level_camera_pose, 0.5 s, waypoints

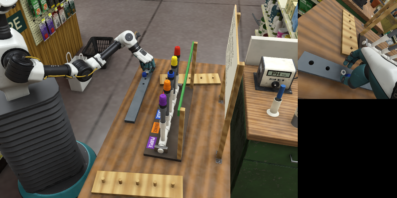R -39 857 1256, 0 100 0, 92 0 -40, 29, tips 15 25 125, 24 69 125, 6 69 125, -10 41 66, -21 39 60. Base. Camera 906, -2 65 76, 100 3 0
R490714564500600500592500460029t500500500i500500500m500500500r500500500l500500500 B500500500

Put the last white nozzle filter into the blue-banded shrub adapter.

R490718564500600500592500460009t500510500i500490500m500490500
